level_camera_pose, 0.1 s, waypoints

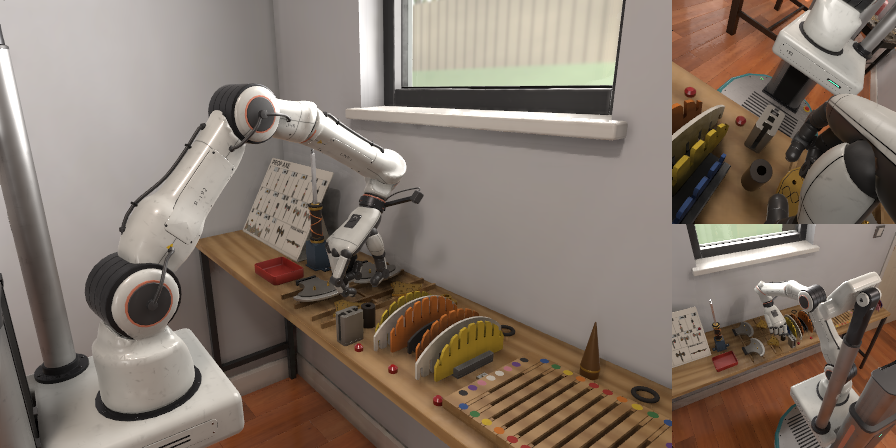R 45 482 1040, 12 99 -5, -80 7 -60, 28, tips 23 32 155, 24 101 156, 9 62 106, -14 57 94, -31 55 84. Base. Camera 555, -1 29 96, 100 4 0
R511620510512599495420507440028t500500500i500500500m500500500r500500500l500500500 B500500500

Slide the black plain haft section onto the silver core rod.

R511621509510599493415505447028i500501500 B499501500
